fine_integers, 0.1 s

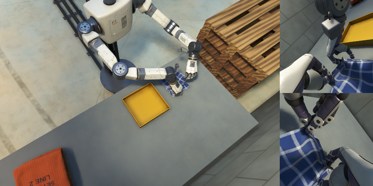R 671 42 838, -18 -6 -98, 94 30 -19, 40, tips 15 19 125, 24 74 125, 6 74 125, -10 41 66, -22 39 59. L 674 152 911, 13 -16 -98, -62 76 -21, 0, tips 12 -46 123, 22 -47 124, 5 -52 128, -12 -47 122, -27 -49 110. Base. Camera 878 -531 2006, -28 29 -91, 68 73 2
67067,4150,83812,-17831,-24348,2364,3993,1499,1933,12454,2386,7435,12513,636,7417,12508,-971,4050,6596,-2167,3867,5919,67393,15170,91058,-10242,28816,-3025,0,1229,-4596,12331,2223,-4679,12443,454,-5160,12769,-1241,-4702,12177,-2720,-4911,10963,0,0,0

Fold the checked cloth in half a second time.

66975,4153,83404,-18153,-24320,2051,4023,1514,1956,12476,2376,7415,12574,632,7437,12566,-989,4055,6636,-2149,3866,5924,67381,15186,91072,-10240,28818,-3024,15,1716,-6360,11565,1979,-3705,11991,448,-4253,12321,-1237,-4719,12169,-2755,-4947,10961,-1,0,0
